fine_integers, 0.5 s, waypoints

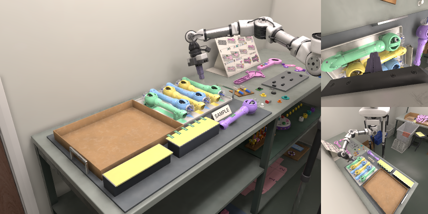R 758 -203 107, -33 20 -92, -79 48 39, 0. Base. Camera 579 1234 663, 25 -85 -46, -96 -28 0
75752,-20268,10700,14226,-25264,-5033,0,0,0,0

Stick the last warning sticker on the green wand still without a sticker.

75779,-20273,10219,14235,-25267,-5028,2900,1,-5,-2
